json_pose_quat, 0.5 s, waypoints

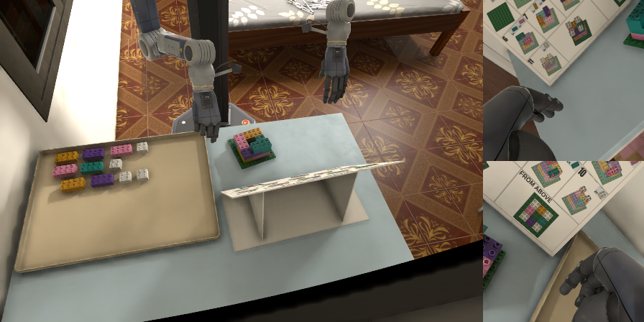R 489 27 114, 5 -8 -100, 97 24 3, 22, tips 15 21 125, 15 73 125, 7 43 74, -10 40 66, -21 40 59. L 303 411 132, 0 0 -100, -100 0 0, 96, tips 15 12 123, 21 -106 124, 4 -106 125, -12 -107 122, -28 -104 102. Base. Camera 1063 81 836, -55 4 -84, 2 100 4
{"right": {"position": [0.489, 0.027, 0.114], "rotation": [0.045, 0.618, 0.785, -0.017], "gripper": 0.022, "thumb": [0.015, 0.021, 0.125], "index": [0.015, 0.073, 0.125], "middle": [0.007, 0.043, 0.074], "ring": [-0.010, 0.040, 0.066], "little": [-0.021, 0.040, 0.059]}, "left": {"position": [0.303, 0.411, 0.132], "rotation": [0.001, 0.708, -0.707, -0.002], "gripper": 0.096, "thumb": [0.015, 0.012, 0.123], "index": [0.021, -0.106, 0.124], "middle": [0.004, -0.106, 0.125], "ring": [-0.012, -0.107, 0.122], "little": [-0.028, -0.104, 0.102]}, "base": [0.000, 0.000, 0.000]}

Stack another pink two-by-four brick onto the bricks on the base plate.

{"right": {"position": [0.490, -0.157, 0.090], "rotation": [0.065, 0.627, 0.775, -0.042], "index": [0.016, 0.073, 0.125], "middle": [0.007, 0.044, 0.074], "little": [-0.022, 0.040, 0.059]}, "left": {"rotation": [0.000, 0.708, -0.707, -0.002], "ring": [-0.013, -0.107, 0.122]}}
